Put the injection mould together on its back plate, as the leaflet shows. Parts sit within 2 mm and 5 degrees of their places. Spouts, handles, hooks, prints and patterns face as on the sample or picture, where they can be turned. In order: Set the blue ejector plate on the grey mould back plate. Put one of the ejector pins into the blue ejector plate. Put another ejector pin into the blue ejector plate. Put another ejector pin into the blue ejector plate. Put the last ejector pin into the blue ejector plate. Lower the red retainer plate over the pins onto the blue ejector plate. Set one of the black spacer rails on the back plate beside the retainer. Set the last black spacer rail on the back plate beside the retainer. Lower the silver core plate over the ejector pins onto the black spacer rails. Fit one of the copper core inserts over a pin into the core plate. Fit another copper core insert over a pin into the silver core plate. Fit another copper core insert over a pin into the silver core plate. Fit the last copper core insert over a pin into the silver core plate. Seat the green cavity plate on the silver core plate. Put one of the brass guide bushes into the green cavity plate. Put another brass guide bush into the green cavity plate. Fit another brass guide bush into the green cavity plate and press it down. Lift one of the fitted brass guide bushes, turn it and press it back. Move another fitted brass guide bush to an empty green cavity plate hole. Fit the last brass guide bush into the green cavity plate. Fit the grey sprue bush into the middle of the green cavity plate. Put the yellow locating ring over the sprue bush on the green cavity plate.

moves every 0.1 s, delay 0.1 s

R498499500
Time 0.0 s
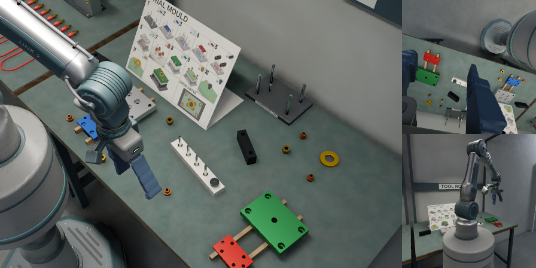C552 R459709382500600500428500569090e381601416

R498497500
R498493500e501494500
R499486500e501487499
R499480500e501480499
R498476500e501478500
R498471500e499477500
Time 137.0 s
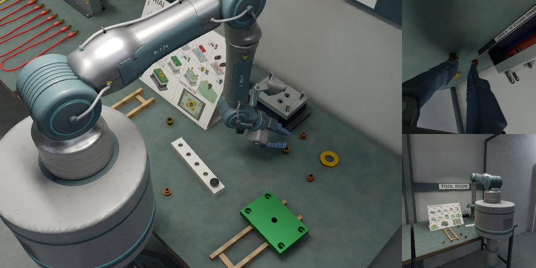C552 R568779460565574517522460589023e517637444

R511502476487499515500
R512502475490499517500
R513501474493498518500
R514501474497497519500
R513502474502496519500
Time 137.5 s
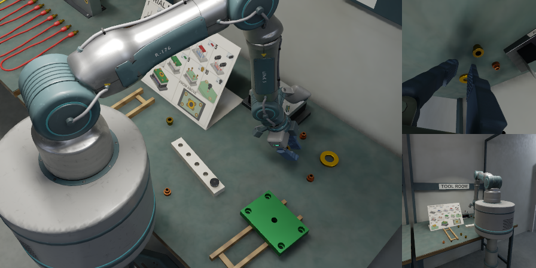C552 R575781447541591505527482595023e522631432

R513502474505496519500
R512501474509496517500
R511500478512495514500
R509500482514495511500
R508499485513495508500
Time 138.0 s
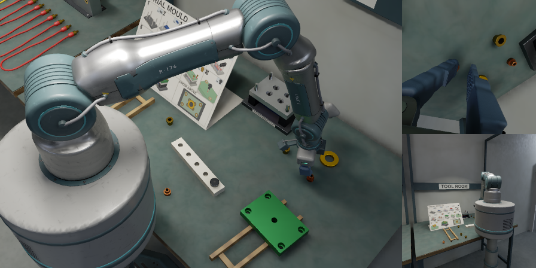C552 R582782436514597522525475594023e531634412

R505499490510497505500
R502499494507498502500
hold
hold
hold
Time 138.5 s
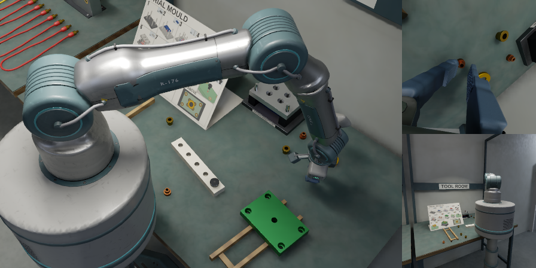C552 R584782433509594532524467591023e533637405

hold
hold
R498499499
hold
R498499499
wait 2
R498501500
R499503500
R499507501500499500500
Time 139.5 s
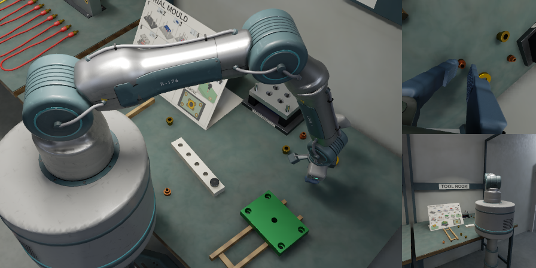C552 R584783433508594532524467591023e533638405

R499510501
R499512501
R499511500500500500500
R498508500
R498504500
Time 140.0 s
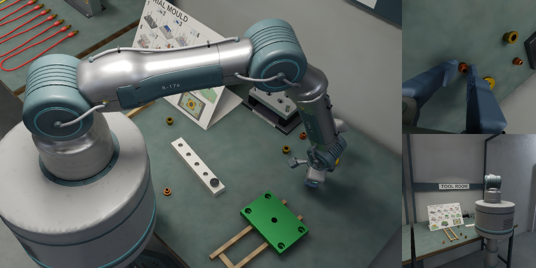C552 R584789433508594532523467592023e534644405

R498501500
hold
hold
R499499500500500500476
hold
hold
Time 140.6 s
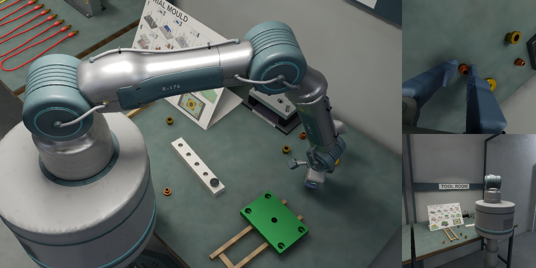C552 R584790433508594532523467592017e534645405

R498498500
hold
hold
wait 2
R498495499
R498490500
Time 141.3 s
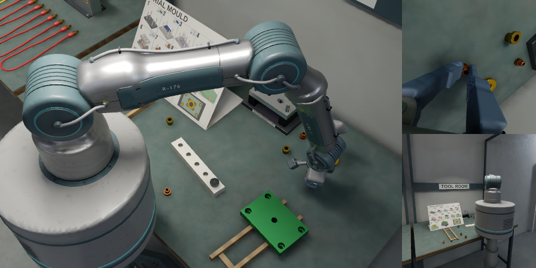C552 R584789433508594532523467592014e534644405

R499482501
R498476504500498500500
R496472513500495500500
R493473524500492500500
R491475538500489500500
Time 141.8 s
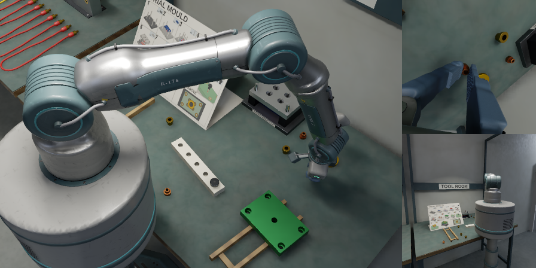C552 R583780436506594533519467592014e532635408

R489477547500485500500
R487478553500483500500
R488477554501482500500
R487477555501482500500
R487477554501482500500
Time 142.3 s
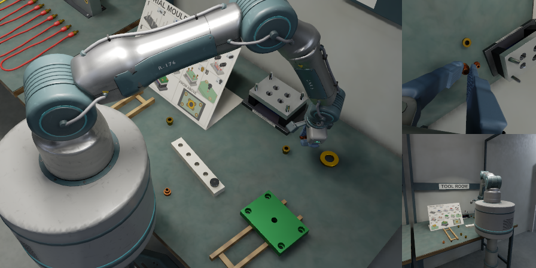C552 R578769461498594533494467594013e526630423

R487477555500483500500
R488477555500483500500
R487478554500483500500
R487480552501483500500
R489485546501485501500
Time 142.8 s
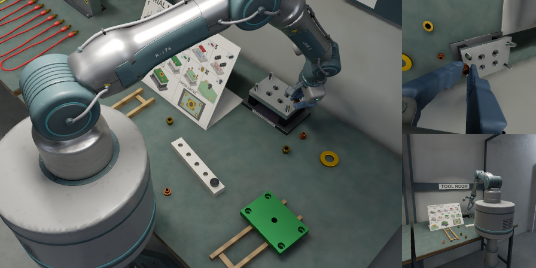C552 R572758491487595530463468587013e519631437

R491492537501488501500
R493504524501492500500
R496513513501495499500
R497519504
R499519501
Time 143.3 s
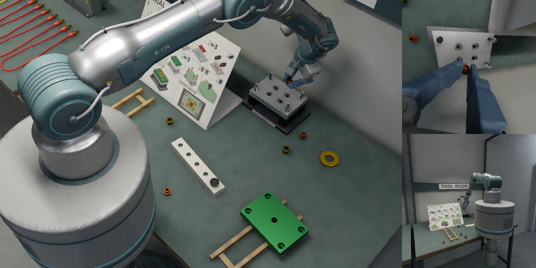C552 R569761503483594528451467581013e518640443

R499514499
R499509499
hold
hold
hold
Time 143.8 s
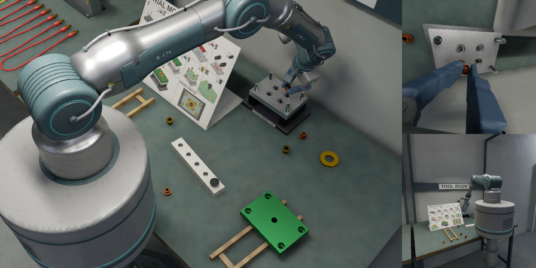C552 R570765503483594528451467581013e518644443

hold
R498500500
R499501500
R499503500
R500504499500501501500
R499505499
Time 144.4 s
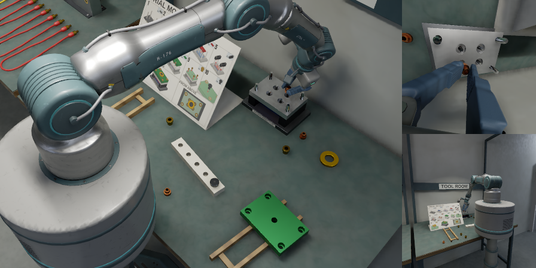C552 R570767503482594528452467581013e518646444

R500505499
R498506500
R498507499
R498506500
R499506500
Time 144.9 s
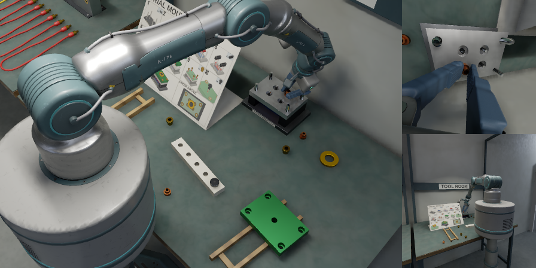C552 R570771502482594529453466581013e519650443

R499504500
R498503499
hold
hold
hold
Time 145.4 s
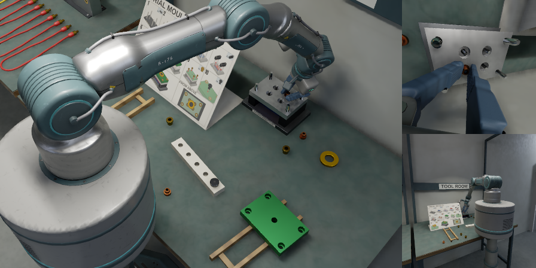C552 R570773502482594529453466581013e519651444

hold
hold
hold
R499498500
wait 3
R498498499500500500510
R498498499500500500504
hold
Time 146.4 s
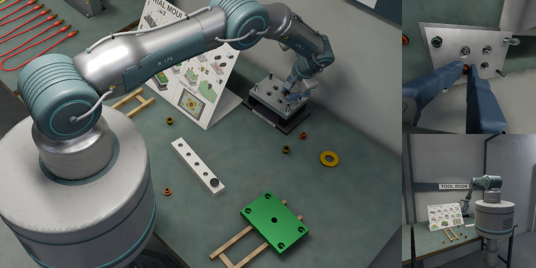C552 R570772503482594529453466581016e519651444

hold
hold
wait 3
R499496500
R499492500
R499485499
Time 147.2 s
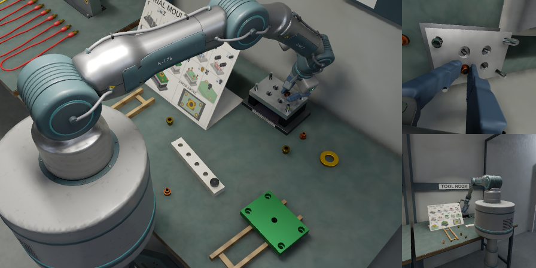C552 R570772503482594528453466581017e519651444

R498479497500500500506
R502478491
R505481482
R511487470500499500500
R515492460
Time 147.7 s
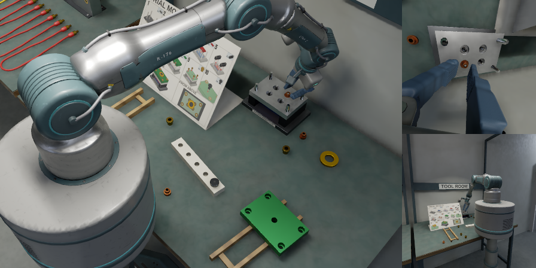C552 R572764498482594528452466581023e520641440

R517497454
R517501454500500499500
R514508461
R511515471
R505525483
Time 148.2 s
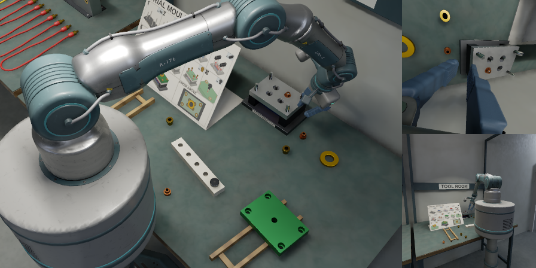C552 R581765477483594529452466581023e526642429

R502532492500500500500
R499533497
R499528499
R498519499
R498511500
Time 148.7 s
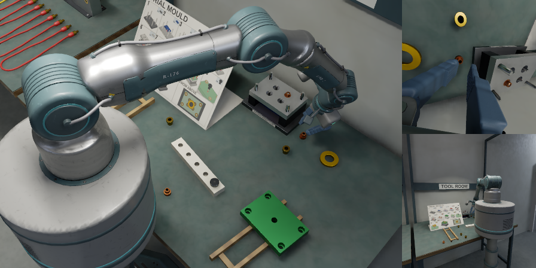C552 R582780474482594529452466581023e528656427

R499504500
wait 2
R498498500
hold
R498499500
R498502500
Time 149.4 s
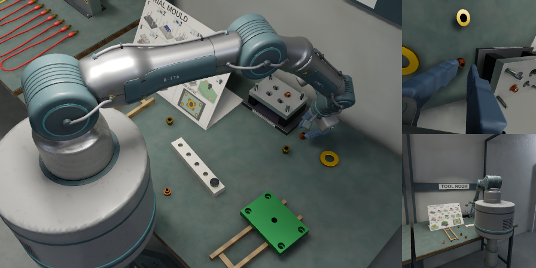C552 R582782474483594529452466581023e528657427

R497505499
R497508499
R498510500
R498512500
R498510500
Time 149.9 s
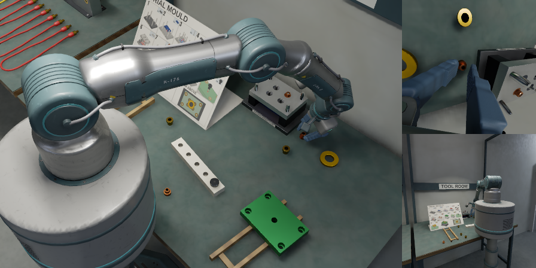C552 R582787473482594529452466581023e527662427

R498506500
R498503500
hold
hold
hold
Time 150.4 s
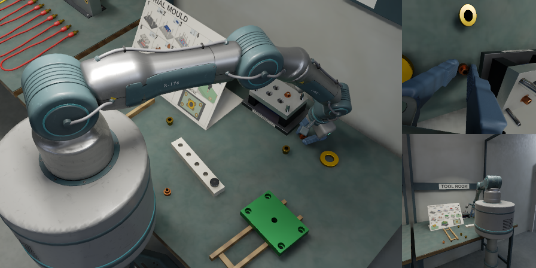C552 R582790474483594529452466581023e527665427

R498498499500500500477
hold
hold
hold
hold
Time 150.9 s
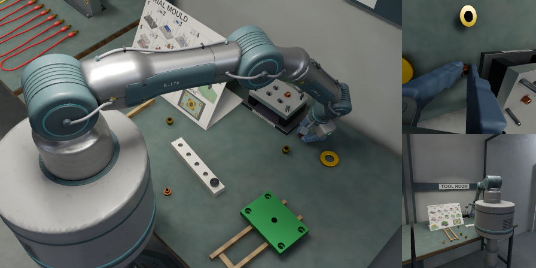C552 R582790473482594529452466581013e527665427

R499498500
hold
hold
R498498500
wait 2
R498491500
R498482500
R499466500
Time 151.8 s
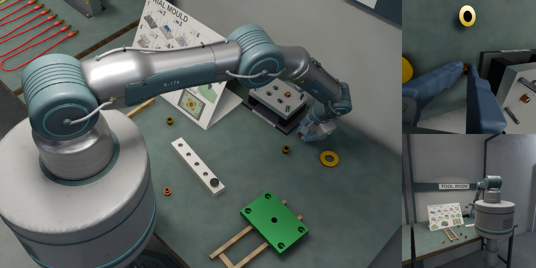C552 R582787474483594529452466581013e527661427

R498455500
R497448504499499500500
R493451509499498500500
R487461519500496500500
R482472528500494501500
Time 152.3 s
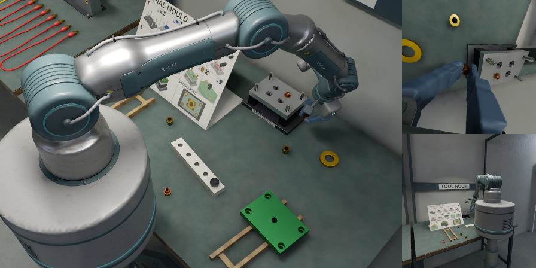C552 R580765477483594528450467580013e525640430

R476484538500492501500
R473490546500491500500
R470495549500490500500
R471495548500490500500
R474498542501491500500
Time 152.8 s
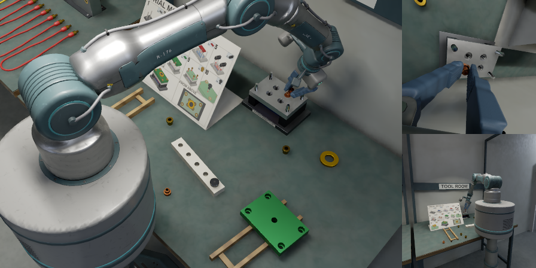C552 R567760499478594524438467571013e518640443

R478499535501493500500
R484504524501495500500
R490508514
R495510506500499500500
R498509501
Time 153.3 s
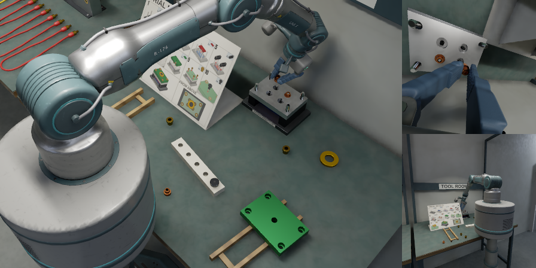C552 R560764511476594523432467566013e514646449

R499506499
R499503499
hold
R499499499
hold
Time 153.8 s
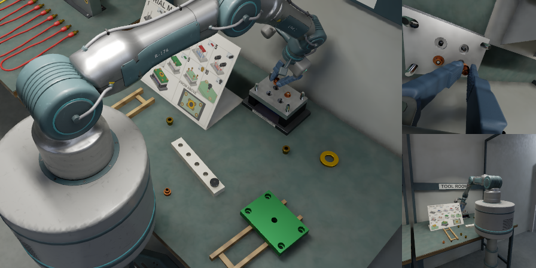C552 R560766511476594523432467566013e514648450

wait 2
R499499499501500500500
R499501499
R499502498502500500500
R500503499
R500504499
R499505499
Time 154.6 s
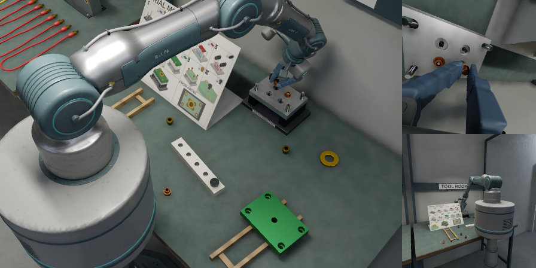C552 R561767511476594525432465565013e515649449

R499506499501501499500
R499506499
R498507499
R498506500
R498505500
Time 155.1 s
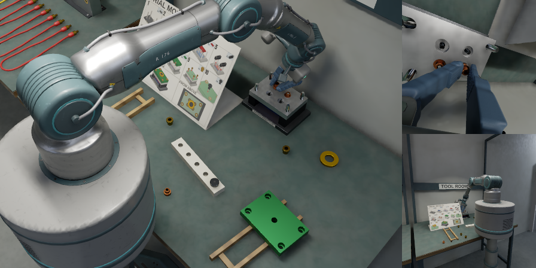C552 R561771510476594526433465565013e515652449

R499502499
hold
hold
hold
R498499500500500500510
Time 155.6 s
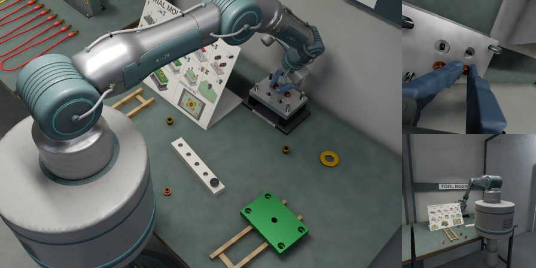C552 R561773510476594526433465565013e515653449

R498499500500500500503
hold
hold
hold
hold
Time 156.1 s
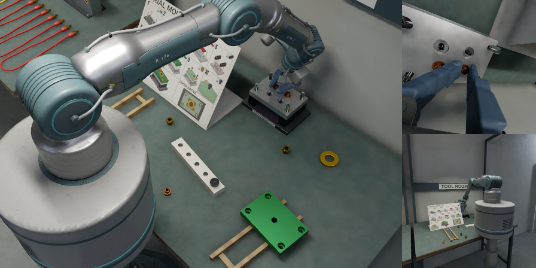C552 R561772511476594525433465566016e515653449

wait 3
R499492499
R499483499
R499467499
R498456496500499500507
R499455488
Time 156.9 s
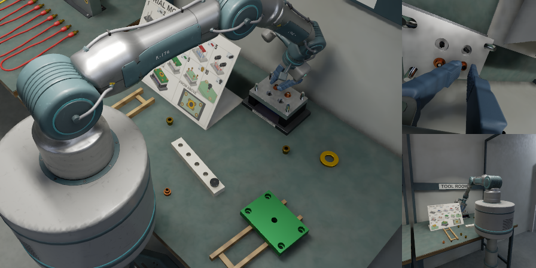C552 R561764510477594526433465565017e515643448

R498464477
R493479465500498501500
R486490457500496501500
R476500453499494500500
R467504456499492500500
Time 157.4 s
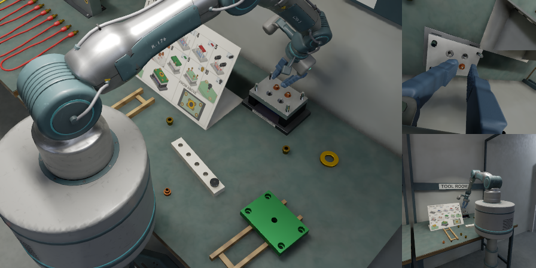C552 R558752495475594525430465562024e515624440

R458507460499490500500
R453508465499489500500
R450508470499488500500
R448508475499488501500
R446508479499488501500
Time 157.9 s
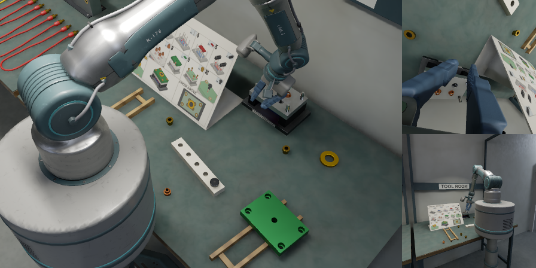C552 R536756477472594520420466549024e512613438

R445509481499488500500
R444509484499488500500
R443509486500488500500
R443509488500488501500
R443509490500488501500
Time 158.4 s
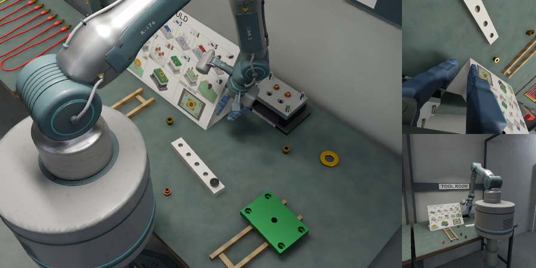C552 R509761468469594513411466532024e505609444

R443509493499488501500
R442509494499487500500
R442509496500487500500
R442509497500488500500
R442509498500488501500
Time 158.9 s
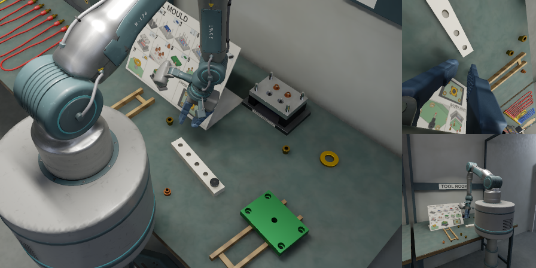C552 R480766465467594505407466512024e494611457

R442509500500488501500
R442508502500488500500
R443508503500488500500
R442509504500489500500
R443509506501489501500
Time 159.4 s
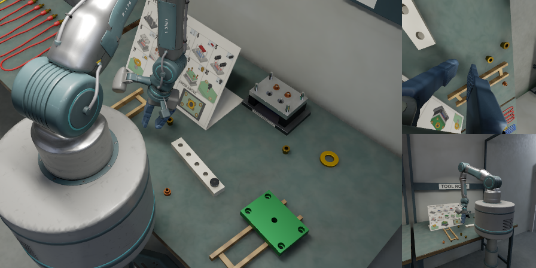C552 R452771466467594496406467492024e472616473

R444508508501489501500
R444508509501488501500
R444508511500488501500
R445508513500489501500
R446508514500489501500
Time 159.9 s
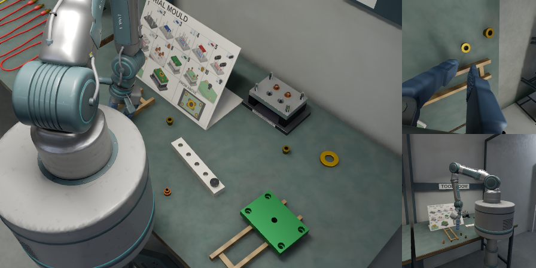C552 R423776471468594490410466473024e441620483

R447507516501489501500
R447507519501490501500
R449507520500490500500
R454506519500491500500
R462504518500492501500
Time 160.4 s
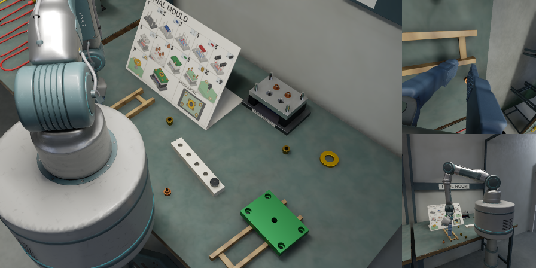C552 R395781481471594483417467456024e415625483

R474502513501495501500
R485501508501497501500
R493499503
hold
R500499500500500500500
